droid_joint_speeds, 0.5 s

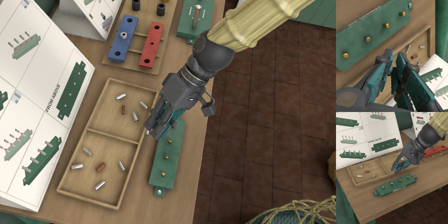R joints 143 -4 19 112 68 -22 -21, 705 97 78, 21 56 -81, 37 72 59, 9. Torso joints 560. Camera 555 418 755, 19 -47 -86, -86 -50 9

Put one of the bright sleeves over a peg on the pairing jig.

[0.12, 0.05, 0.33, 0.33, -0.31, 0.98, -0.76, 1.00, 0.000]
